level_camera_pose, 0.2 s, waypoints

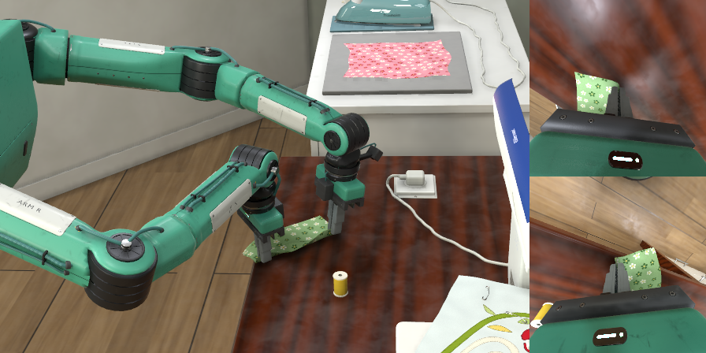R -64 932 1458, 3 99 12, -46 -9 88, 2. L 80 926 1538, -13 99 3, 47 8 -88, 2. Camera 949, -3 46 89, 100 7 0
R484733614503599512454491588002 L520732634487599503547508412002

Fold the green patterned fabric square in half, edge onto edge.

R483733613504599513470489595001 L521732627488599507531510405001
